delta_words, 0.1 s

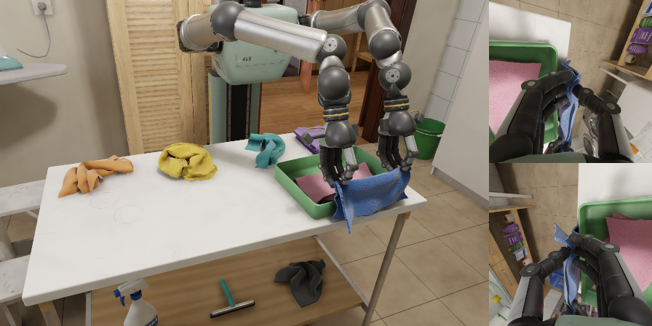R 252 467 713, 16 92 -36, -38 40 84, 5, tips 0 -10 144, 23 6 145, 0 13 146, -23 8 146. L 422 466 782, 16 92 -37, 38 -40 -83, 6, tips 0 11 144, 23 -6 145, 0 -13 147, -23 -8 145. Base. Camera 1374, 2 51 86, 100 -3 0

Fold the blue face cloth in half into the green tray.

R left 10 down 5 away 21 tipaway 2 close 5t500509496i500498499m500492497r500497499 L left 9 down 5 away 21 tipaway 1 tipleft 1 close 6t500490495i500501500m500507497r500503499 B500500500
